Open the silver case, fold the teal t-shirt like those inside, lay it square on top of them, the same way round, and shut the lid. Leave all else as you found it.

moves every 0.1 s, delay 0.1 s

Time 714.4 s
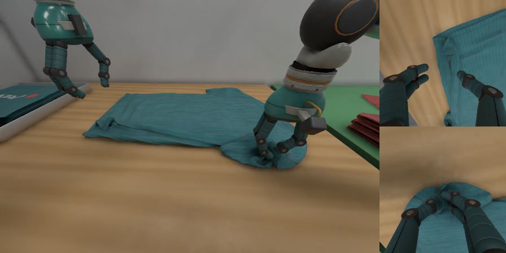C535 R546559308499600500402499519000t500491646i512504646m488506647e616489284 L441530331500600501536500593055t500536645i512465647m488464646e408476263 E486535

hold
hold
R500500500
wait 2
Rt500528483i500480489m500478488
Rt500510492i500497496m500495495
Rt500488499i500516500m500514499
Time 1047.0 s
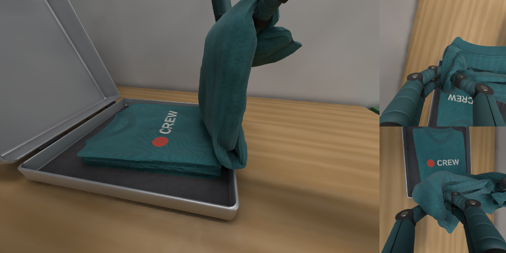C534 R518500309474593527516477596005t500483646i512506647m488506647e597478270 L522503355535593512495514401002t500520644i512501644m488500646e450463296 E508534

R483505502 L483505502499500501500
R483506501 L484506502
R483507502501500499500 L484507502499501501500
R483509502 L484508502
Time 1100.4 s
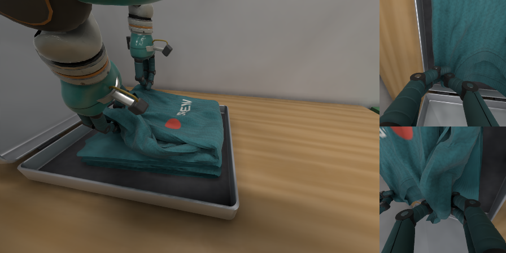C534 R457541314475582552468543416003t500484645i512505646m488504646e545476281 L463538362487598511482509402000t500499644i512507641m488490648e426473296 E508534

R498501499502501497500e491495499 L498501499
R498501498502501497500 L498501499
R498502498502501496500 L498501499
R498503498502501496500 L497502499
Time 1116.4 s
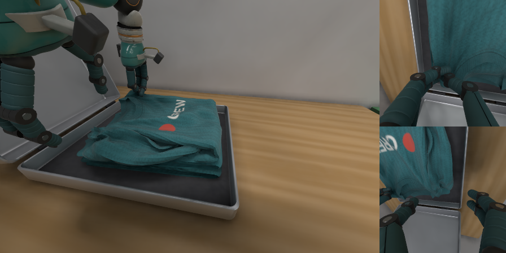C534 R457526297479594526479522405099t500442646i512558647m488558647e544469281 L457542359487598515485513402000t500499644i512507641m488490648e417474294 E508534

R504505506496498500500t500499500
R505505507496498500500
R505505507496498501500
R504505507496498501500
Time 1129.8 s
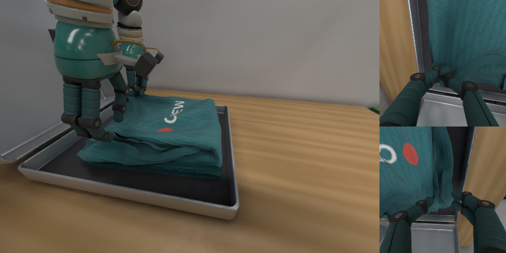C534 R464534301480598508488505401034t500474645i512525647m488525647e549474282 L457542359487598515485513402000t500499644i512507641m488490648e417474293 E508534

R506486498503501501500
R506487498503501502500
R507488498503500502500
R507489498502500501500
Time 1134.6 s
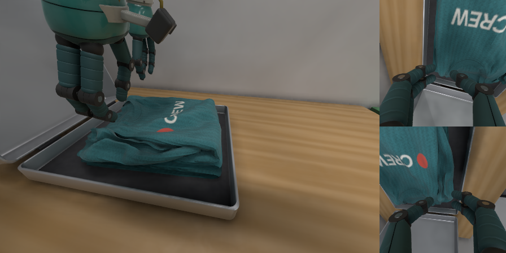C534 R469525300477596515487513402034t500474645i512525647m488525647e556469282 L467524354485598515496515401026t500522646i512479646m488479647e421466295 E508534

hold
hold
hold
R500500499499503500500t500496500i500505500m500504500
R499500498499507500500t500488500i500513500m500513500
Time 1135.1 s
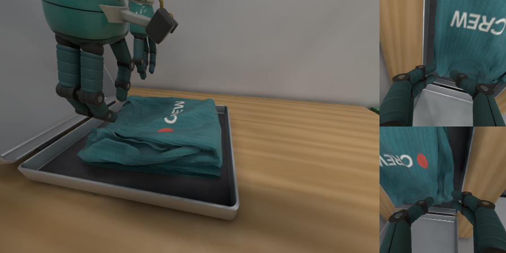C534 R469525300477596515487513402034t500474645i512525647m488525647e556469282 L467524354485598515496515401026t500522646i512479646m488479647e421465295 E508534

R499500497499509500500t500483500i500517500m500517500
R499501496498509500500i500514500
R499501496498510500500
R499501496498511500500
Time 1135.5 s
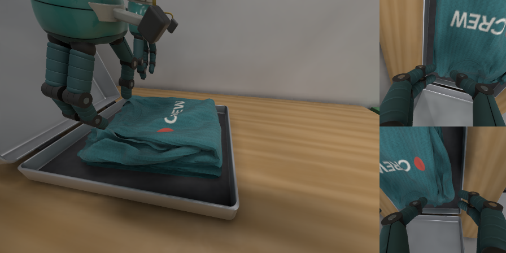C534 R469525298480597516472510405067t500457645i512542647m488541647e554469282 L467524354485598515496515401026t500522646i512479646m488479647e421465295 E508534

R499502495497512500500m500502500
R499502495497513501500
R499503496497513501500
R500503496497513500500
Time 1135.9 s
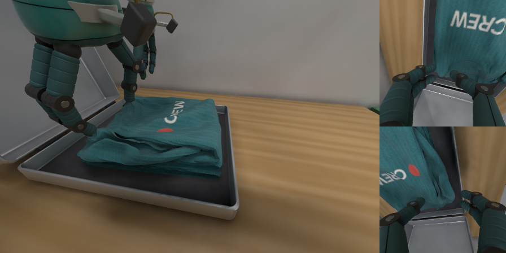C534 R468526296482597516457506410069t500456645i512543647m488543647e553470282 L467524354485598515496515401026t500522646i512479646m488479647e421465295 E508534

R499504495497514500500
R499504495497515500500
R499505495497515500500
R499505496497515500500
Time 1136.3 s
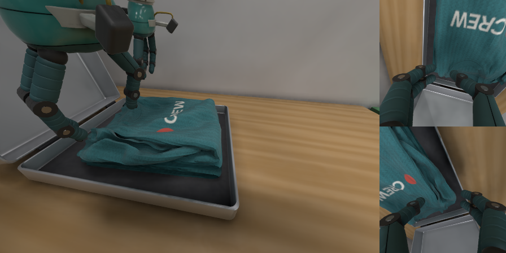C534 R468528294486598514436502423069t500456645i512543647m488543647e551471282 L467524354485598515496515401026t500522646i512479646m488479647e421465295 E508534

R499505495497516500500e495500500
R499506495497516500500
R499506496497515500500
R499506496497515500500
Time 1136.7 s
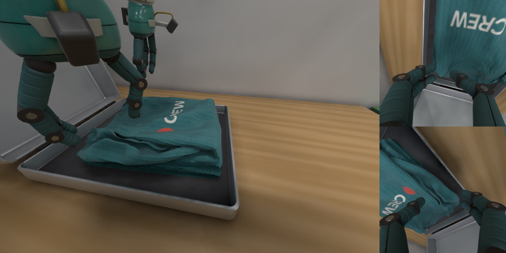C534 R468530292489599513420499440069t500456645i512543647m488543647e548472282 L467524354485598515496515401026t500522646i512479646m488479647e421465295 E508534

R499506496497516500500
R499506496498516500500
R500507496498515500500
R500508496498515500500
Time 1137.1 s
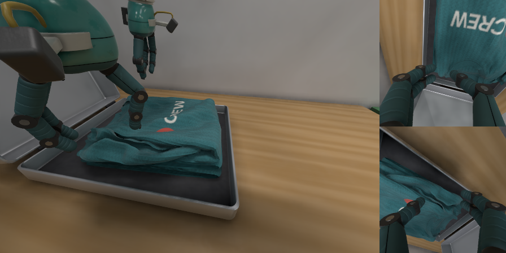C534 R468533290492599511408498460069t500456645i512543647m488543647e546474281 L467524354485598515496515401026t500522646i512479646m488479647e421465295 E508534

R499509496498515500500
R499509496499514500500
R499510497499513499500
R500511497499513499500
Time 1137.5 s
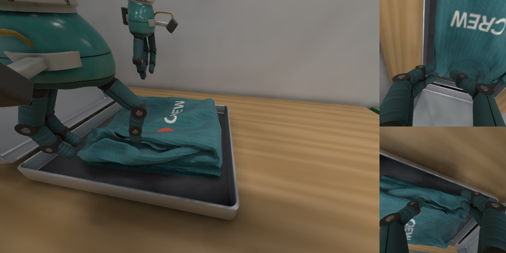C534 R467536289495599511402497478069t500456645i512543647m488543647e544477281 L467524354485598515496515401026t500522646i512479646m488479647e420465295 E508534

R500512498499512500500
R500513499499511500500
R500516500499507500500
R500518500
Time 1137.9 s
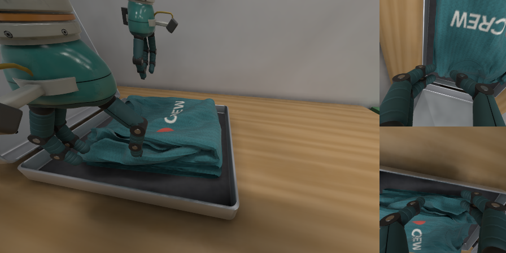C534 R467543288498600509400498496069t500456645i512543647m488543647e543481280 L467524354485598515496515401026t500522646i512479646m488479647e420465295 E508534

R500521499500501500500
R500520499e498507498
R500513500
hold
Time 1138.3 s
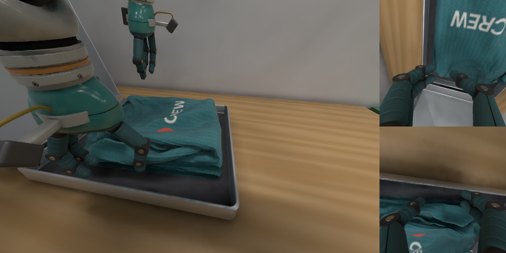C534 R467550288498600509400498497069t500456645i512543647m488543647e543484279 L467524354485598515496515401026t500522646i512479646m488479647e421465295 E508534

hold
hold
R500500501 L500500500
R500500502
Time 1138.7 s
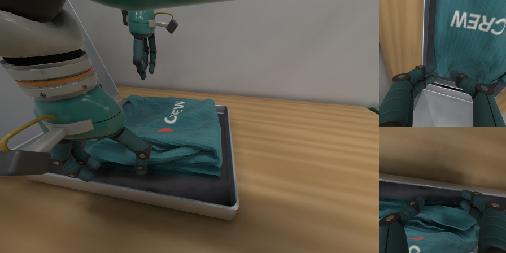C534 R467550288498600509400498497069t500456645i512543647m488543647e543484279 L467524354485598515496515401026t500522646i512479646m488479647e421466295 E508534

R500500503
R501500504
R501501504
R501501505
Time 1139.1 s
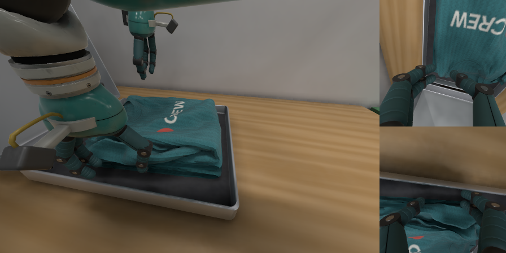C534 R468551290498600509400498497069t500456645i512543647m488543647e543484279 L467524354485598515496515401026t500522646i512479646m488479647e421466295 E508534

R500501505
R500500505
R500500505
R501500505
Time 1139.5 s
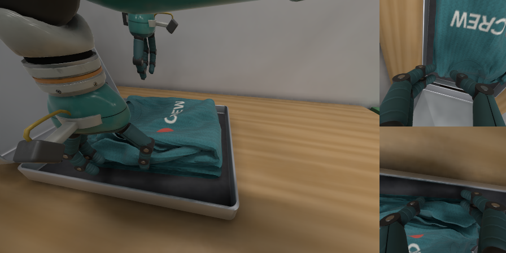C534 R468551292498600509400498497069t500456645i512543647m488543647e543484279 L467524354485598515496515401026t500522646i512479646m488479647e421466295 E508534

R501500505
R501500505
R500500505
R500499505
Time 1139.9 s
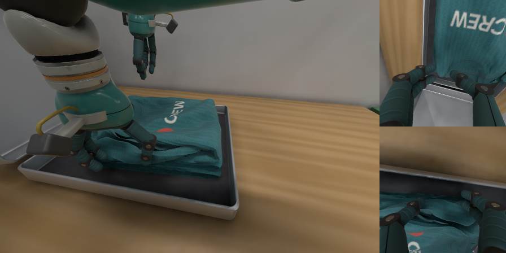C534 R468551294498600509400498497069t500456645i512543647m488543647e543484279 L467524354485598515496515401026t500522646i512479646m488479647e421466295 E508534

R501499505
R501500505
R501500505
R500499504
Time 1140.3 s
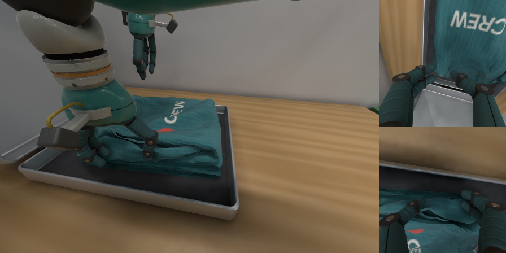C534 R468551296498600509400498497069t500456645i512543647m488543647e543484279 L467524354485598515496515401026t500522646i512479646m488479647e421466295 E508534

R500499503
R500499503
hold
hold
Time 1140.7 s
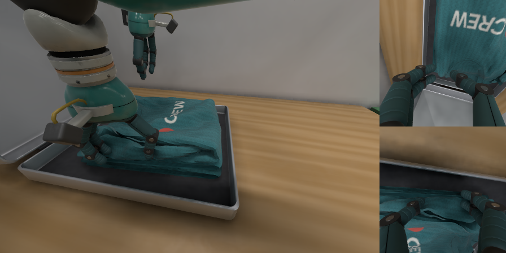C534 R468550297497600509400498497069t500456645i512543647m488543647e543484279 L467524354485598515496515401026t500522646i512479646m488479647e421466295 E508534

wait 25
R500500501
R500500502
R501500503
R501500503
R501500503
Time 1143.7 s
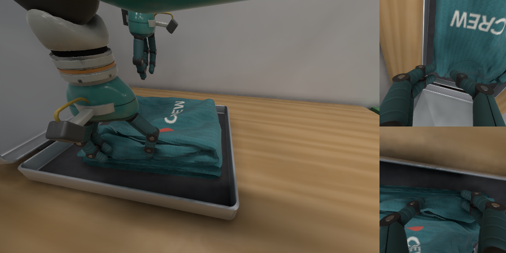C534 R468550298497600509400498497069t500456645i512543647m488543647e543484279 L467524354485598515496515401026t500522646i512479646m488479647e421466295 E508534

R500500502
hold
hold
hold
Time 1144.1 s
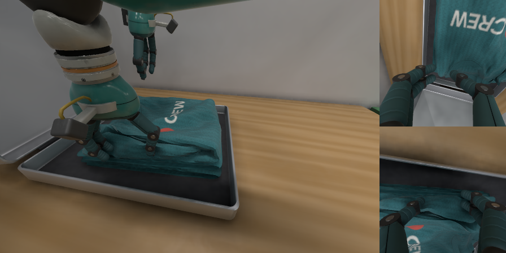C534 R468550299497600509400498497069t500456645i512543647m488543647e543484279 L467524354485598515496515401026t500522646i512479646m488479647e421466295 E508534

hold
R500497496
R499495492
R499492491
R499490492
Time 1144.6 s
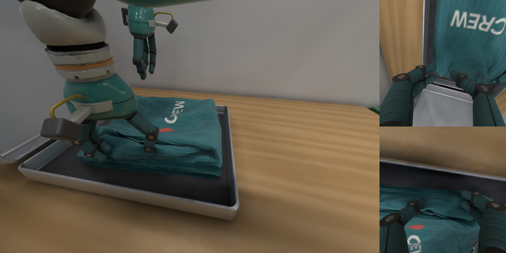C534 R468548296497600510400498497069t500456645i512543647m488543647e543483280 L467524354485598515496515401026t500522646i512479646m488479647e421466295 E508534

R499487493
R499484493
R499482494
R500482496500502501500
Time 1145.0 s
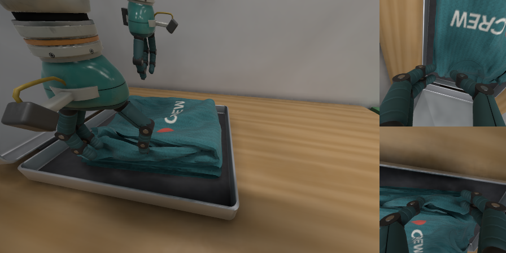C534 R468541293497600510400498497069t500456645i512543647m488543647e543480280 L467524354485598515496515401026t500522646i512479646m488479647e421466295 E508534

R500483497501505502500
R500484497502507502500
R501485496503507502500
R502485497503507502500
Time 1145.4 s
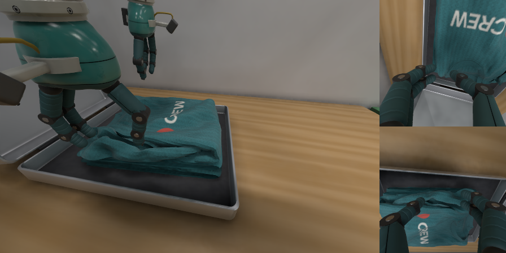C534 R468534292495599513400494506069t500456645i512543647m488543647e545477281 L467524354485598515496515401026t500522646i512479646m488479647e421466295 E508534

R502485498503507503500
R502486498503507503500e506490501
R503488498502507502500
R503489498502506502500
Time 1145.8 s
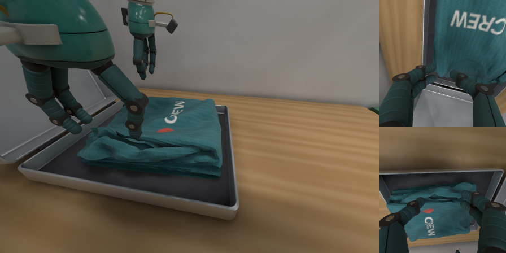C534 R469529291493598517402491515069t500456645i512543647m488543647e548473281 L467524354485598515496515401026t500522646i512479646m488479647e421466294 E508534

R503491498502506502500
R503491499502505502500
R503492499502505501500
R503494499501504501500
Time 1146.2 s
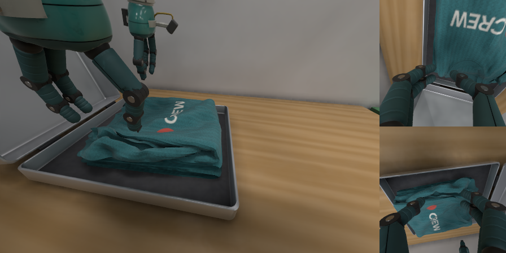C534 R470525291492597521403487523069t500456645i512543647m488543647e549472282 L467524354485598515496515401026t500522646i512479646m488479647e421466294 E508534

hold
hold
hold
R503500501501503500500t500509500i500492500m500492500 L501500500t500504500i500496500m500496500
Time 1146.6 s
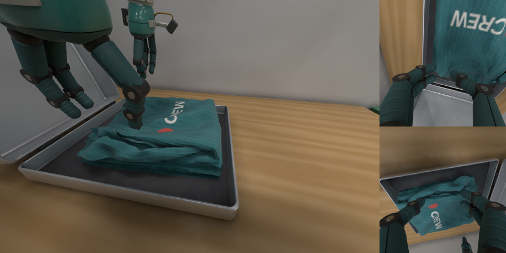C534 R471524291492597521404487525069t500456645i512543647m488543647e550471282 L467524354485598515496515401026t500522646i512479646m488479647e421466294 E508534

R507499502501506501500t500512500i500488500m500488500 L502499500
R510499502501508502500t500512500i500488500m500488500 L503499500501500500500t500503500
R511499502501509502500t500511500i500488500m500488500 L503500500
R511499503500509501500t500508499i500494499m500494499 L502500500501500499500
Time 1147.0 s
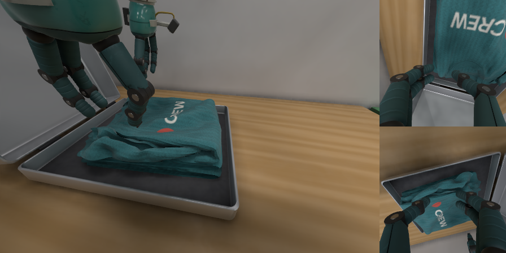C534 R475524292493597524408484536041t500471645i512529647m488529647e553472282 L468524354485598516496516401034t500526646i512475646m488475647e421466295 E508534

R510499503500509501500t500502500i500497500m500497500 L502500500501500499500
R511500503501509501500t500507499i500494499m500494499 L502499500
R512500503501510502500t500516495i500487497m500486497 L504499500501500500500
R513499503501511502500t500504499i500496499m500496499 L504499500
